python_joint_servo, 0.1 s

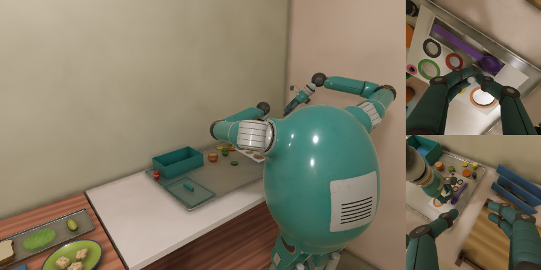R joints 68 82 -41 117 -82 62 -86, 476 -192 256, 41 49 -77, 76 -65 0, 53, tips 0 -36 145, 12 34 147, -12 35 147. L joints 80 23 -60 87 -114 101 -59, 468 -13 75, 13 5 -99, -68 -72 -12, 3, tips 0 11 145, 12 -8 146, -12 -11 147. Torso joints 485. Base. Camera -783 638 689, 90 -24 -35, -28 -96 -6
right.servo_j([1.191, 1.428, -0.712, 2.046, -1.429, 1.090, -1.500])
right.gripper.move(0.053)
right.move_thumb(0.000, -0.036, 0.145)
right.move_index(0.012, 0.034, 0.147)
right.move_middle(-0.012, 0.035, 0.147)
left.servo_j([1.396, 0.394, -1.039, 1.523, -1.989, 1.757, -1.035])
left.gripper.move(0.003)
left.move_thumb(0.000, 0.011, 0.145)
left.move_index(0.012, -0.008, 0.146)
left.move_middle(-0.012, -0.011, 0.147)
torso.move(0.485)
base.move(0.000, 0.000, 0.000)

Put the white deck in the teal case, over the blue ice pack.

right.move_thumb(0.000, -0.035, 0.145)
right.move_index(0.012, 0.034, 0.146)
right.move_middle(-0.012, 0.034, 0.147)
left.servo_j([1.414, 0.404, -1.041, 1.527, -1.968, 1.760, -1.026])
left.gripper.move(0.000)
left.move_thumb(0.000, -0.003, 0.139)
left.move_index(0.012, 0.001, 0.142)
left.move_middle(-0.012, 0.003, 0.141)
